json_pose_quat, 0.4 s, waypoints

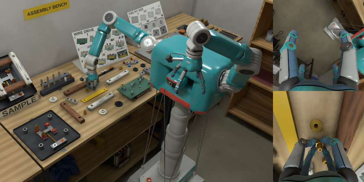R 262 -565 14, 0 -1 -100, -71 -71 1, 16, tips 0 -13 123, 16 0 124, 0 16 124, -13 0 122. L 433 237 576, 0 0 -100, 0 -100 0, 126, tips 0 73 123, 73 0 123, 0 -73 123, -73 0 123. Base. Camera 1267 686 1240, -60 -51 -62, -68 73 6
{"right": {"position": [0.262, -0.565, 0.014], "rotation": [0.003, 0.924, -0.382, -0.001], "gripper": 0.016, "thumb": [0.000, -0.013, 0.123], "index": [0.016, 0.000, 0.124], "middle": [0.000, 0.016, 0.124], "ring": [-0.013, 0.000, 0.122]}, "left": {"position": [0.433, 0.237, 0.576], "rotation": [0.001, 1.000, 0.000, 0.002], "gripper": 0.126, "thumb": [0.000, 0.073, 0.123], "index": [0.073, 0.000, 0.123], "middle": [0.000, -0.073, 0.123], "ring": [-0.073, 0.000, 0.123]}, "base": [0.000, 0.000, 0.000]}

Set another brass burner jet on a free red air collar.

{"right": {"position": [0.262, -0.565, 0.030], "gripper": 0.001, "thumb": [0.000, -0.005, 0.119], "index": [0.003, 0.000, 0.118], "middle": [0.000, 0.003, 0.118], "ring": [-0.005, 0.000, 0.119]}}
